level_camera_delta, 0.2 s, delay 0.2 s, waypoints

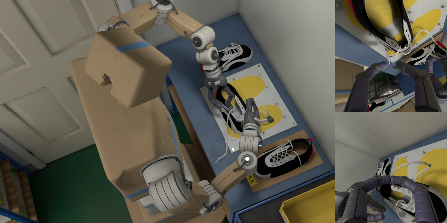R 163 1521 715, 18 38 91, 37 83 -42, 0, tips 0 -7 130, 0 5 131. L 40 1546 726, 24 82 -52, 93 -35 -12, 20, tips 0 19 146, 0 -17 146. Base. Camera 1660, -11 90 41, 99 12 0

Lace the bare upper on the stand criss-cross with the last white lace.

R499504495511508500501t500506496i500491494 L500500499500500500501t500500500i500500500 B501500500
